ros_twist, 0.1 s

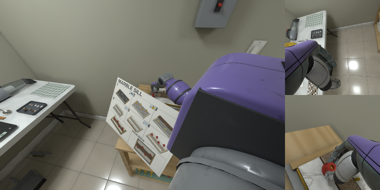R 439 -565 46, 0 0 -100, 83 -56 0, 16, tips 16 31 124, 24 63 125, 6 61 125, -10 40 61. L 559 293 503, -37 21 -91, -79 44 42, 30, tips 15 -24 125, 23 -69 125, 6 -69 125, -10 -40 66. Base. Head -49 41. Camera 122 -63 548, 50 -56 -66, -75 -66 0

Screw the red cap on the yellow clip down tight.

right_twist: {linear: {x: 0.006, y: 0.000, z: 0.002}, angular: {x: 0.01, y: -0.02, z: -0.02}}
right_gripper: {position: 0.001}
right_thumb: {thumb_x: 0.000, thumb_y: 0.000, thumb_z: 0.000}
right_index: {index_x: 0.000, index_y: 0.000, index_z: 0.000}
right_middle: {middle_x: 0.000, middle_y: 0.010, middle_z: -0.005}
right_ring: {ring_x: 0.000, ring_y: 0.000, ring_z: 0.000}
left_twist: {linear: {x: 0.000, y: 0.000, z: 0.000}, angular: {x: 0.00, y: 0.00, z: 0.00}}
left_gripper: {position: 0.030}
left_thumb: {thumb_x: 0.000, thumb_y: 0.000, thumb_z: 0.000}
left_index: {index_x: 0.000, index_y: 0.000, index_z: 0.000}
left_middle: {middle_x: 0.000, middle_y: 0.000, middle_z: 0.000}
left_ring: {ring_x: 0.000, ring_y: 0.000, ring_z: 0.000}
cmd_vel: {linear: {x: 0.000, y: 0.000}, angular: {z: 0.00}}
head: {pan: 0.00, tilt: 0.00}
